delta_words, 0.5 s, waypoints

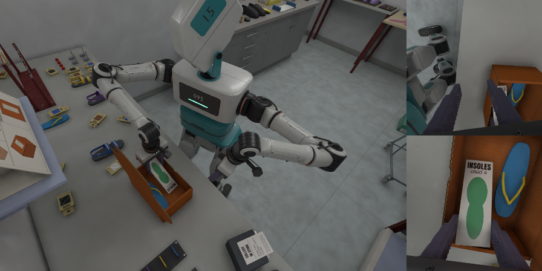R -173 824 499, -5 100 6, -68 1 -73, 58. L 94 713 414, -27 95 16, -54 -1 -84, 50. Base. Camera 1730, 5 76 65, 100 -6 0

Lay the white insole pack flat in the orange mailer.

R right 27 down 29 near 21 tipnear 9 cw 3 tipright 14 close 5 L right 0 B500500500
